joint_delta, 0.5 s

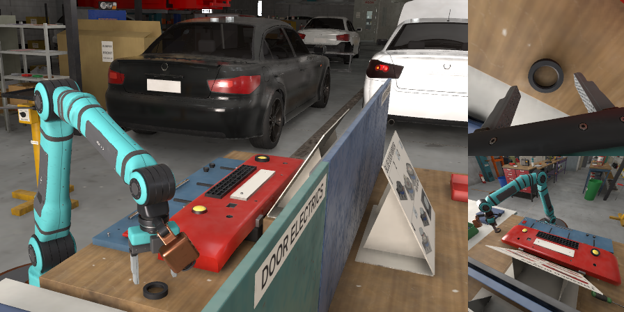R joints 24 13 93 0 73 17, 722 -288 30, 0 0 -100, 65 76 0, 80. Camera 1330 -1112 619, -43 86 -28, 89 45 2

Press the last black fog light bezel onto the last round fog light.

R500508526500466501500
